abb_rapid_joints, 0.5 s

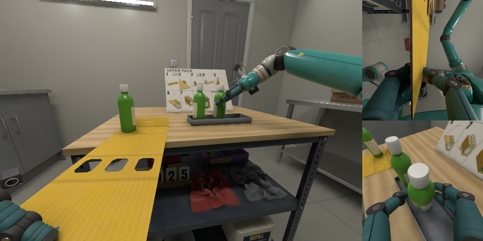R joints 75 51 -14 75 -90 75 -134, 681 -183 868, 33 71 -62, 91 -42 0, 45, tips 0 -34 145, 12 28 147, -12 29 147. L joints 23 86 -40 129 -10 39 -130, 269 129 780, -3 -99 -14, -1 -14 99, 0, tips 0 7 145, 12 -7 146, -12 -7 146. Torso joints 352. Base. Head -2 15. Camera 184 -3 922, 97 -3 -26, -4 -100 0
T_ROB_R: MoveAbsJ [74.8,50.7,-13.8,75.2,-90.1,75.2,-134.2], vmax, fine, tool0;
T_ROB_R: g_MoveTo 45.3;
T_ROB_R: Set_thumb [0.0,-34.0,145.4];
T_ROB_R: Set_index [11.5,27.6,146.6];
T_ROB_R: Set_middle [-11.5,29.2,147.0];
T_ROB_L: MoveAbsJ [22.8,86.4,-39.6,128.7,-10.3,38.7,-130.0], vmax, fine, tool0;
T_ROB_L: g_MoveTo 0.0;
T_ROB_L: Set_thumb [0.0,6.5,144.8];
T_ROB_L: Set_index [11.5,-6.6,146.1];
T_ROB_L: Set_middle [-11.5,-6.7,146.0];
Set_torso [351.9];
Set_base [0.0,0.0,0.0];
Set_head [-2.0,15.1];

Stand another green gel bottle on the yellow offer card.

T_ROB_R: MoveAbsJ [74.7,50.8,-13.7,75.3,-90.1,75.2,-134.1], vmax, fine, tool0;
T_ROB_R: g_MoveTo 25.5;
T_ROB_R: Set_thumb [0.0,-16.2,140.9];
T_ROB_R: Set_index [11.5,14.1,142.7];
T_ROB_R: Set_middle [-11.5,14.9,143.5];
T_ROB_L: Set_thumb [0.0,-9.8,136.5];
T_ROB_L: Set_index [11.5,9.3,138.1];
T_ROB_L: Set_middle [-11.5,11.1,136.1];
Set_base [0.0,0.2,0.0];
Set_head [-2.2,15.1];
